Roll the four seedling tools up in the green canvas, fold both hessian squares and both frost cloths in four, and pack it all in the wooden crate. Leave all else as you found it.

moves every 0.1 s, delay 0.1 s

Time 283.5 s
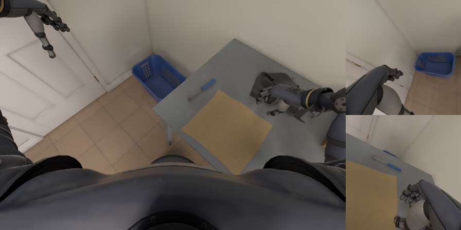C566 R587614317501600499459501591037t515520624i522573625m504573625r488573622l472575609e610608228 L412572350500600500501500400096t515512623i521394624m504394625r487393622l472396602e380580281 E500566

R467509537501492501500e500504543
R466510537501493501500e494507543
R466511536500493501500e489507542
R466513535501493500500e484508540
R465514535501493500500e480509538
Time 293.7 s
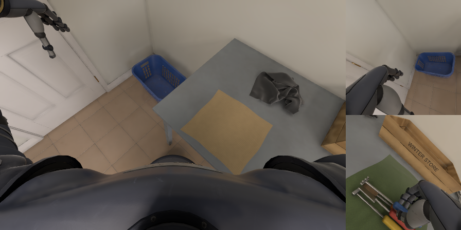C566 R670637194500600500561500580010t515533624i522559625m503558625r487557622l472555610e582599186 L412572350500600500501500400096t515512623i521394624m504394625r487393622l472396602e380581281 E500566

Rt499520493
hold
Rt499519493
Rt500516495i499491497m500494498
Rt500507498i500496499m500498499r500499500
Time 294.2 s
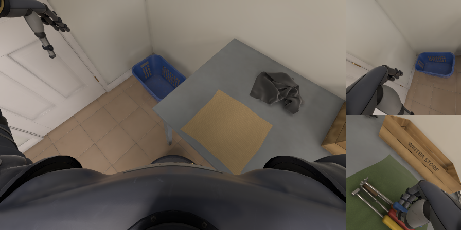C566 R670637194500600500561500580010t515533624i521559625m504558625r487557622l472555610e582599186 L412572350500600500501500400096t515512623i521394624m504394625r487393622l472396602e380581281 E500566

Rt500499500i500501500m500501500r500501500
Ri500501500l500501500
hold
Rt500500499i500501500m500501500r500502500l500502500
Rt500498500i500502500m500503500r500503500l500503500
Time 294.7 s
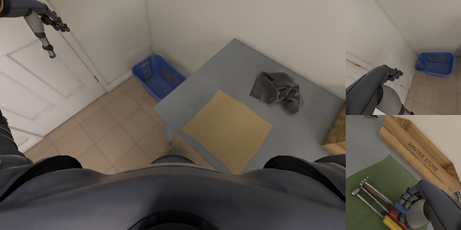C566 R670637194500600500561500580014t515531624i521561626m504560625r487559622l472556610e582599186 L412572350500600500501500400096t515512623i521394624m504394625r487393622l472396602e380581281 E500566

Rt500498500i500503500l500503500
Rt500499500m500503500r500504500l500504500
Rl500507500
Rl500507500
Rt500500501
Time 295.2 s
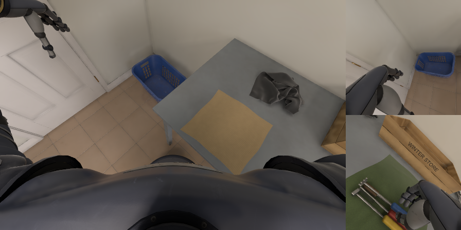C566 R670637194500600500561500580019t515529624i521564626m504564625r487564622l472563610e582599186 L412572350500600500501500400096t515512623i521394624m504394625r487393622l472396602e380581281 E500566

hold
hold
hold
hold
Rt500496500i500504500m500505500r500505500l501504500
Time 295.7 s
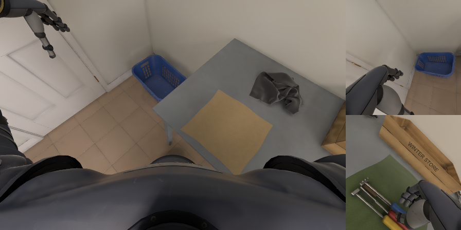C566 R670637194500600500561500580019t515529625i521564626m504564625r487564622l472567610e582599186 L412572350500600500501500400096t515512623i521394624m504394625r487393622l472396602e380581281 E500566

hold
hold
hold
hold
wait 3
R500490500i500501500l500501500 L501501500t500497501i500502501m500501500r500502500l500501501e498498498
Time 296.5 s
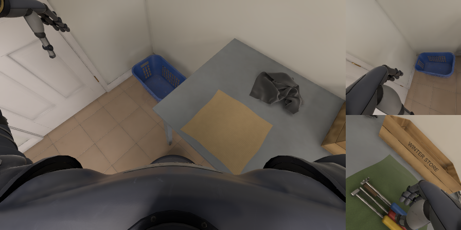C566 R670637194500600500561500580028t515525625i521568626m504569626r487569622l473570610e582599186 L412572350500600500501500400096t515512623i521394624m504394625r487393622l472396602e380581281 E500566

R500479500t500499500r500501500 L502501500t500489503i500505502m500503501r500504500l500503502e496495497
R500471500 L504502499t500496501i500502500m500501500e495495496
R499468501 L505503499t500484503i500509502m500506500r500504500l500503502e495496495
R498471507500499500500 L506503500t500501499i500500499m500502499e496496496
R495475515500498500500 L507503500t500502499i500498499m500504500r500504500l500503501e497496498
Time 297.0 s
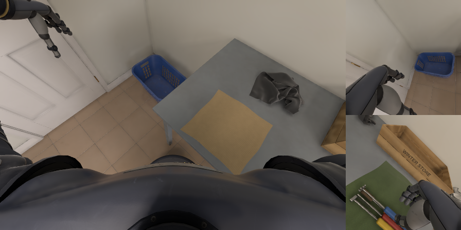C566 R669624194500600500560500580029t514525625i521569626m504569626r487570622l473571610e582596183 L414573350500600500501500400083t515499626i521405627m504398625r488398622l472399604e378579279 E500566

R492478527500496500500 L508504500t500505498m500503500e497497498
R489479536500494500500e501505504 L508505500500501500500t500500499i500496498m500505500r500503500e497496497
R486481542501493500500 L507504500i500496498r500502500l500501501e496496497
R485484545501493501500 L507504499500501500500t500498500i500496498m500503500r500503500l500502501e497497497
R484487545500493501500 L507504499t500494501i500494499e499499499
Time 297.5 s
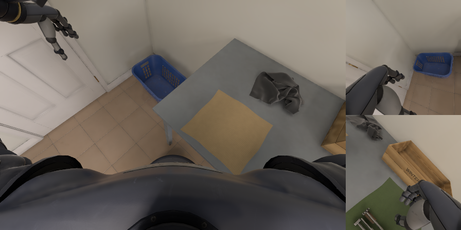C566 R663612215500600500551500586029t514525625i521569626m504569626r487570622l473571610e583597185 L418575350500600500499500400083t515502624i521405627m504404625r488403622l472403606e376576278 E500566

R484488545500493500500 L507504500500501500500t500481501i500501500m500505500r500502500l500502501
R483489546501492500500 L506503500t500499500i500500498m500502500r500502500
R483489546501492501500 L507504500500501500500t500499500i500499500m500502500r500503500l501502501
R482491545500493501500 L507504499t501488499i500505501m500506500
R481492545500493500500 L507504499500501499500t500502499i500501499m500502500r500503500l500503501
